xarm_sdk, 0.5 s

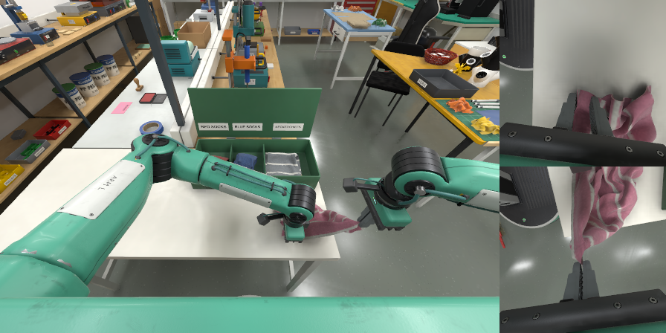R 355 -304 158, 0 1 -100, 100 -1 0, 2. L 383 -126 14, 4 0 -100, 100 -1 4, 21. Base. Head 0 49. Camera 132 -3 635, 66 0 -75, 0 -100 0
right.set_servo_cartesian([355.0, -304.0, 157.8, 179.8, -0.4, 89.5])
right.set_gripper_position(19)
left.set_servo_cartesian([383.2, -126.1, 14.5, 177.8, -0.1, 89.3])
left.set_gripper_position(164)
base.move(0.0, 0.0, 0.0)
head.move(-0.1, 48.6)

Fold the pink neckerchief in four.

right.set_servo_cartesian([355.3, -304.0, 157.6, 179.8, -0.5, 89.5])
right.set_gripper_position(43)
left.set_servo_cartesian([389.9, -125.8, 11.8, 177.9, -0.1, 89.3])
left.set_gripper_position(82)
